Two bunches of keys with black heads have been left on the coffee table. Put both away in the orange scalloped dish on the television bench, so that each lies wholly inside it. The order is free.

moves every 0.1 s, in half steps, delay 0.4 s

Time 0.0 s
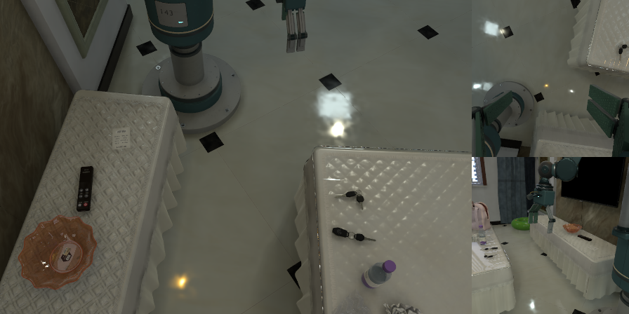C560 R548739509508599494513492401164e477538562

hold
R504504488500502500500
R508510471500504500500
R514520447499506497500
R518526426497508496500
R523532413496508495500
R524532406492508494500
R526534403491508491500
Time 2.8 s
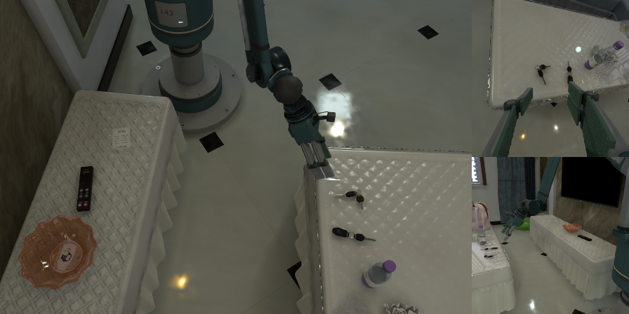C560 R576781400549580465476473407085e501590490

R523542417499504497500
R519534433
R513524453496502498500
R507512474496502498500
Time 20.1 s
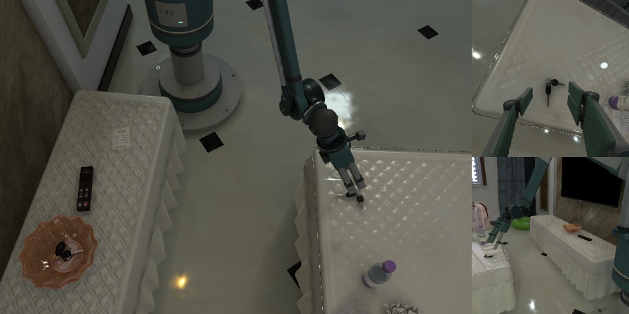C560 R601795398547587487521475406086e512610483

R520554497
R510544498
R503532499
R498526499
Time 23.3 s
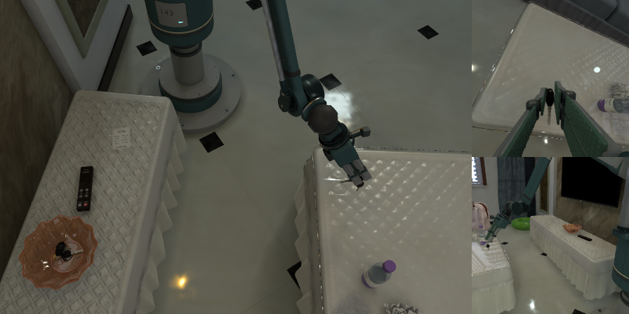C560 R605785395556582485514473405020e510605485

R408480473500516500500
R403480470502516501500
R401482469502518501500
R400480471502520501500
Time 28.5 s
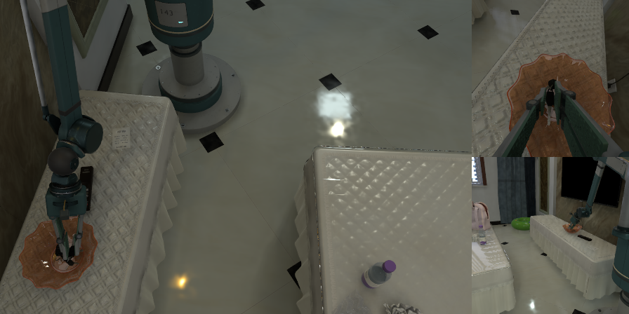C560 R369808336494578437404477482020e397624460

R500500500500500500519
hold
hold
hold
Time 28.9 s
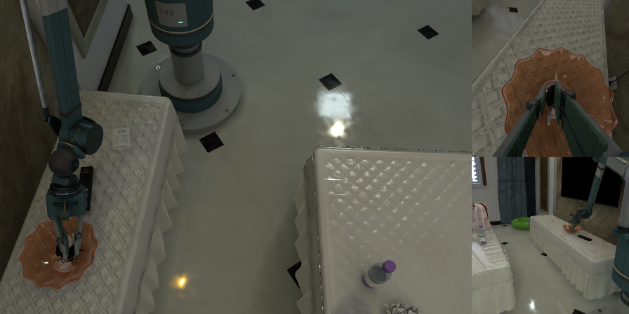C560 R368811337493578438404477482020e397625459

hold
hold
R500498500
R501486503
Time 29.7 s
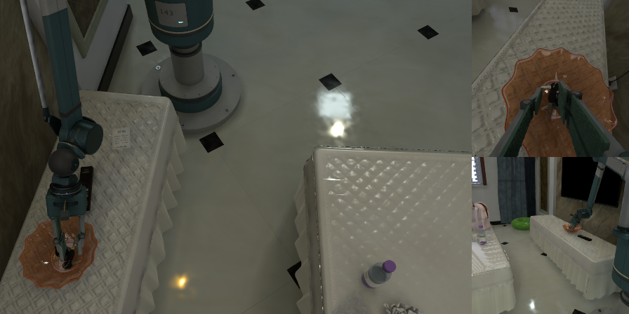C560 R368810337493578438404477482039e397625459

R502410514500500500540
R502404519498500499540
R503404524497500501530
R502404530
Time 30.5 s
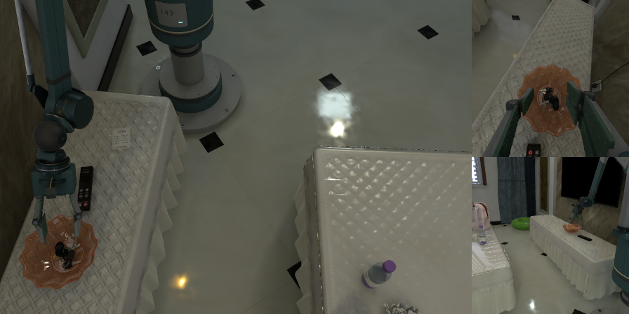C560 R369780343493579438404477482079e400598473

R502460519
R501480507
R499492502
hold
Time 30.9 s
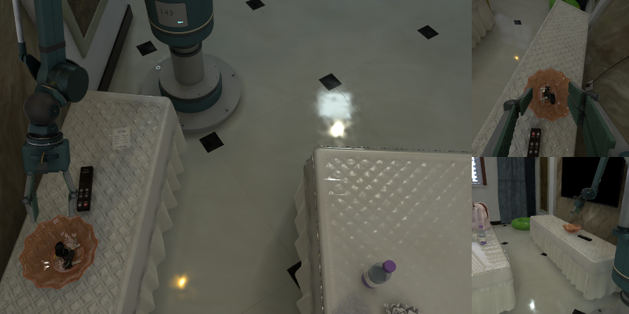C560 R370760351493579439404478482085e403581485

hold
hold
hold
hold
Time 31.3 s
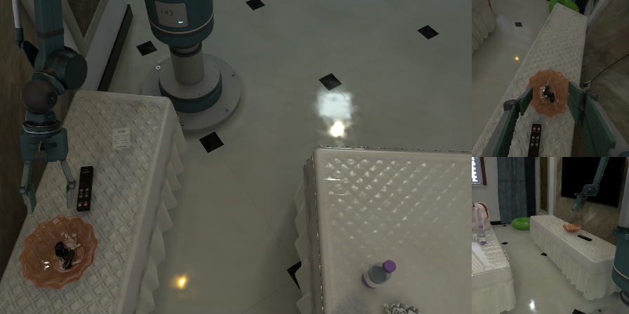C560 R370754354493578438404477482085e404576490

hold
hold
hold
hold
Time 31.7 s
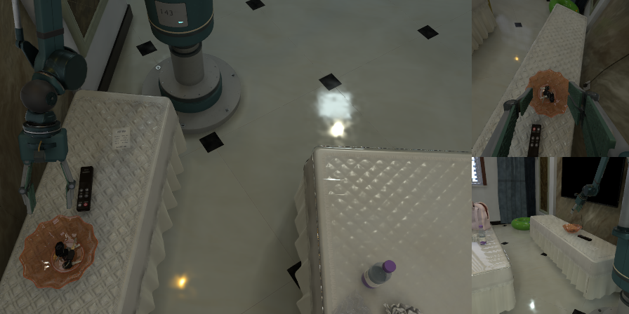C560 R370754354493578438404477482085e404576489

hold
hold
hold
hold
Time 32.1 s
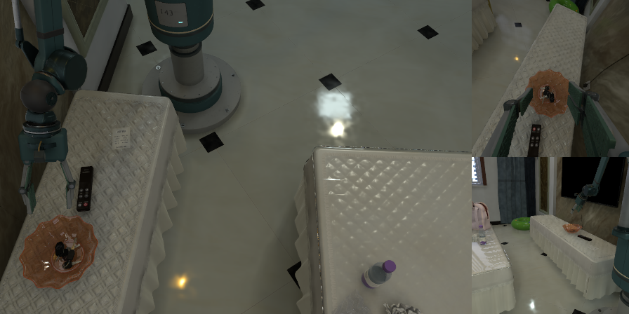C560 R370754354493578438404477482085e404576489

done
